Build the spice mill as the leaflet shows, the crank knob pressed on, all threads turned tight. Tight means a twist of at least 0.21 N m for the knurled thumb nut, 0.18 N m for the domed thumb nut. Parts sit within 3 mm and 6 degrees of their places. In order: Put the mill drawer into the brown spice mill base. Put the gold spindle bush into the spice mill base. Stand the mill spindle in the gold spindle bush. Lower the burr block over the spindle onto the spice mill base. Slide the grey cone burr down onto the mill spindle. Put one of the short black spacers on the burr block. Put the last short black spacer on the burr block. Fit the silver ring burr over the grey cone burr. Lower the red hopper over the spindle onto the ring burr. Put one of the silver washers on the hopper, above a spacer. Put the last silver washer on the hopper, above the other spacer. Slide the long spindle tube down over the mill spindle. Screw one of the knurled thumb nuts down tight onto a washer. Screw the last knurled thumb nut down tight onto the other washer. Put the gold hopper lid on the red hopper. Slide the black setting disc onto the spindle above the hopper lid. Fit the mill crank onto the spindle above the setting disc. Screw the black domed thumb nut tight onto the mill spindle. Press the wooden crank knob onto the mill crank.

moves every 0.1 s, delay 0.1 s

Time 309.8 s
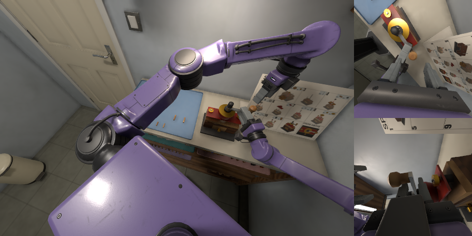C558 R581619338484499599502600501028e620574220 L589593334500600499588500548060e507553325 E540558

R499500499
R500500494
R501500488
R504500477
R505500467
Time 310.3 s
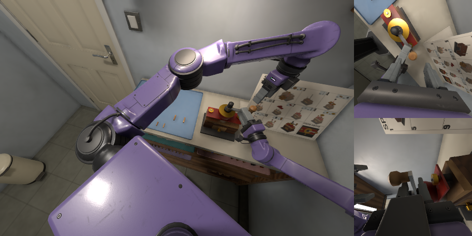C558 R582619336484499599502600501028e621574219 L589593334500600499588500548060e507553324 E540558

R506500461
R506499460
R504500467
R503500476
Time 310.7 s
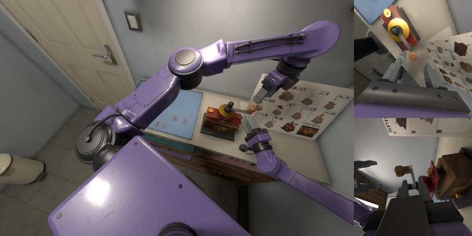C558 R583619324485499599502600501028e623572208 L589593334500600499588500548060e507553325 E540558

R501500487
hold
R500500499
hold
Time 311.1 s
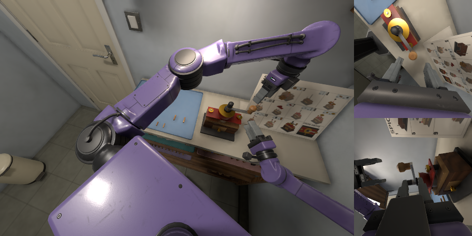C558 R584619318484499599502600501028e624572202 L589593334500600499588500548060e507553325 E540558

hold
hold
hold
hold
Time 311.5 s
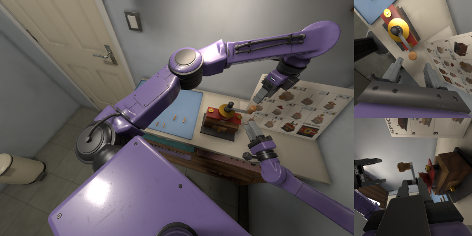C558 R584619318484499599502600501028e624572202 L589593334500600499588500548060e507553325 E540558

hold
hold
hold
hold
